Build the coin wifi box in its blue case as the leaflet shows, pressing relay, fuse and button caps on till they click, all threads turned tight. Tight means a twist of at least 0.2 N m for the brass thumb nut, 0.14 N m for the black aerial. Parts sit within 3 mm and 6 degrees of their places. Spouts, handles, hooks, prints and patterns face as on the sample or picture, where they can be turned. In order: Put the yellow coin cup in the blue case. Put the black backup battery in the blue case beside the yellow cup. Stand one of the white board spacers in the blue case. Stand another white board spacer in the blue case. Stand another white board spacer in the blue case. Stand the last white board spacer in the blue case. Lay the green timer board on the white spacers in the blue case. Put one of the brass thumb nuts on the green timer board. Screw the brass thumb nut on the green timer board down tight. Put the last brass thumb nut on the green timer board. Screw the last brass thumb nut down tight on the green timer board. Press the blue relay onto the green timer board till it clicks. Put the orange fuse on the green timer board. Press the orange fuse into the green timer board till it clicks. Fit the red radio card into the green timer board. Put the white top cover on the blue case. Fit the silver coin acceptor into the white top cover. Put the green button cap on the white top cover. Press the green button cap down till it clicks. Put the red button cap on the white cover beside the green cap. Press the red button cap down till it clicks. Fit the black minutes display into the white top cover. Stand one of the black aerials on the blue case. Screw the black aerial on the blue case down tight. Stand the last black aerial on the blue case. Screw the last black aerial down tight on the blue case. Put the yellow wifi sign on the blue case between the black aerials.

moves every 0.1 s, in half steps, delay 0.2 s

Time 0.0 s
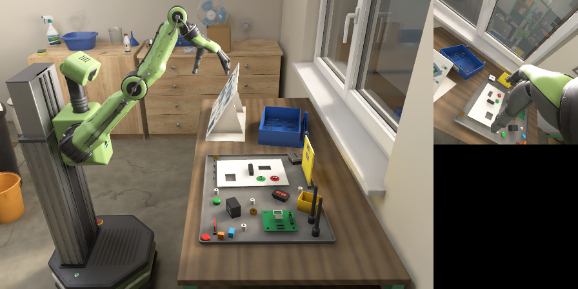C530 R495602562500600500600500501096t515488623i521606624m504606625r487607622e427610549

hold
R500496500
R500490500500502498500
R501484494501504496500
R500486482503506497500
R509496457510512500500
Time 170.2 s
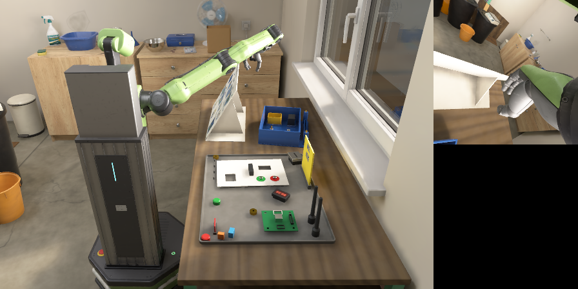C530 R545640686503598518418493557036t515521624i524572625m506572625r490540566e509616635

B473500500
B489500499
B499500495
B502500487
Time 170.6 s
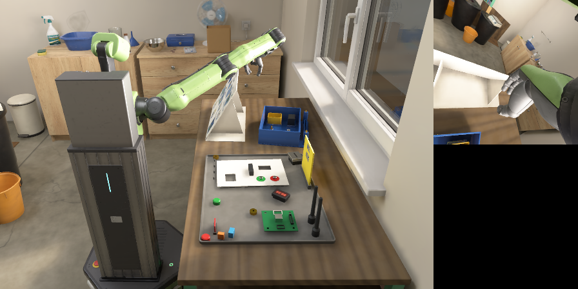C530 R545640670503598518418492557036t515521624i524572625m506572625r490540566e508616617

B501500476
R502498493 B500500466
B499500458
B500500451
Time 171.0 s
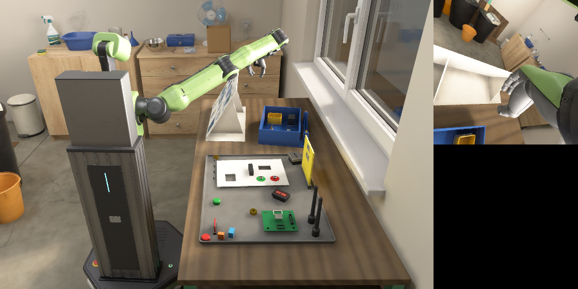C530 R550640664504598517421493560036t515521624i524572625m506572625r490540566e510616613

B500500443
R499498498 B500500436
B500500430
R500498496 B500500426
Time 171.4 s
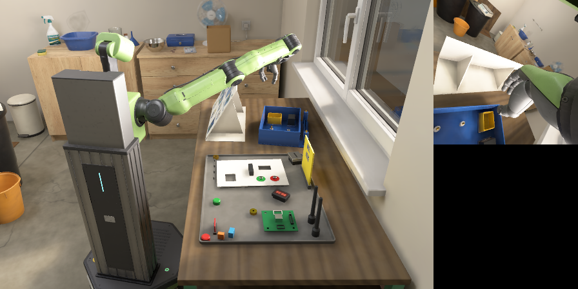C530 R562641639507598516431493572036t515521624i524572625m506572625r490540566e515616596

B500500421
B500500418
B500500416
B500500416
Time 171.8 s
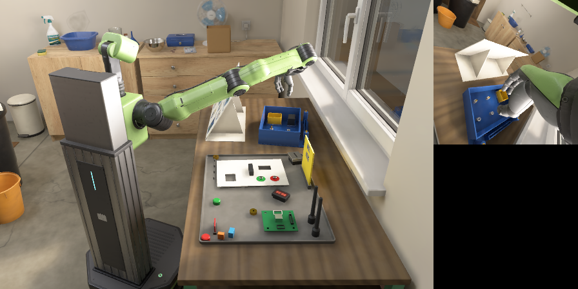C530 R574640600510598515448493585036t515521624i524572625m506572625r490540566e518616570

B500500415
B500500416
B500500418
B500500422
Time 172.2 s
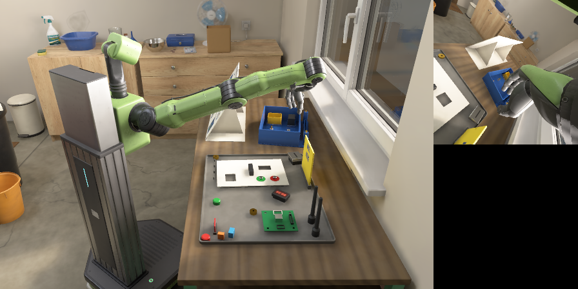C530 R576640555513598512470493595036t515521624i524572625m506572625r490540566e515616540

B500500426
B500500431
B500500437
R501500503 B500500444
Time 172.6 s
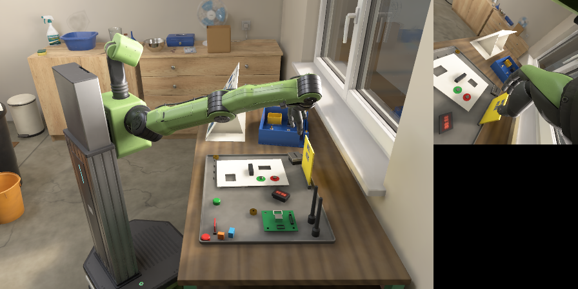C530 R568640515516598509492493599036t515521624i524572625m506572625r490540566e505616513

B500500451
B500500460
R501498502 B500500469
B500500478
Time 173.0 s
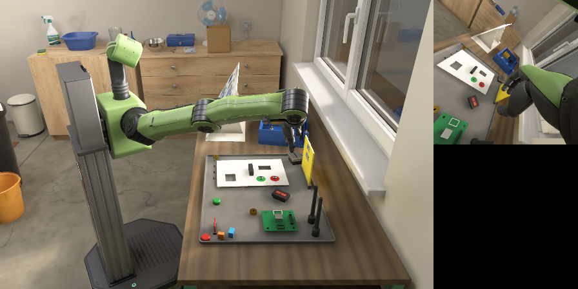C530 R558640488517598506508493599036t515521624i524572625m506572625r490540566e494616495

R501500504 B500500487
R501500504
hold
hold
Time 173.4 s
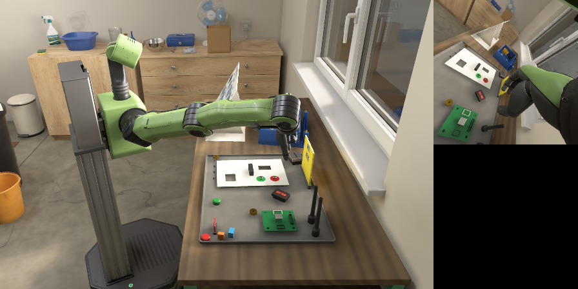C530 R553640479517598505514493599036t515521624i524572625m506572625r490540566e488616488

hold
hold
R500502500
R500514500e500514500
R500532500e500532500
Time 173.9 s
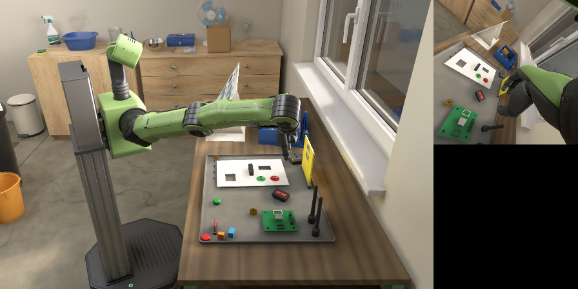C530 R553640480517598505514493599036t515521624i524572625m506572625r490540566e488616488

R500546500e500544500
R500546502e500546500
R498540502e500544500
R498526502e500530500
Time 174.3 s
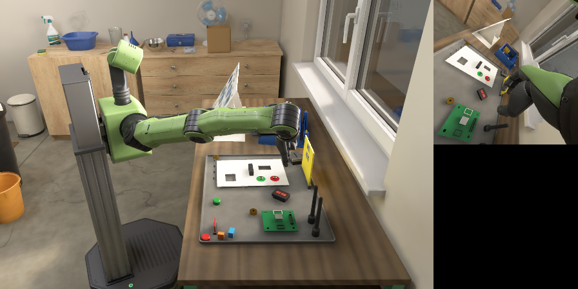C530 R553648480517598505514493599036t515521624i524572625m506572625r490540566e488622488

hold
hold
hold
hold
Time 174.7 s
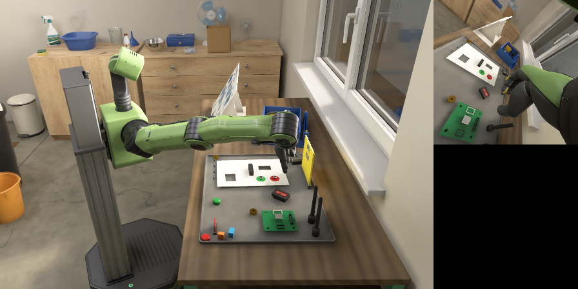C530 R553652480517598505514493599036t515521624i524572625m506572625r490540566e488628488

R491496482498502500500
R483496466498504500500
R477522461495502505500
R478554467493496513500
